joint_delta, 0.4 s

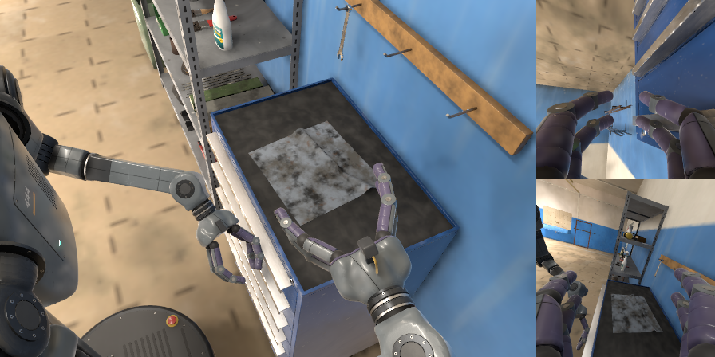R joints 18 26 11 97 -69 94 -167, 570 -189 534, 10 99 -7, 96 -8 28, 151, tips 22 -87 176, 22 87 176, -22 87 176, -22 -87 176. L joints -12 31 -25 108 -112 46 28, 450 -47 103, 27 -77 -57, 94 34 0, 41, tips 22 30 176, 22 -29 176, -22 -29 176, -22 27 175. Torso joints 787. Camera 317 -503 1091, 24 57 -79, 92 -40 0

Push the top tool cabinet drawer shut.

L495503501508498499505511t500508500i500491500m500491500r500518501
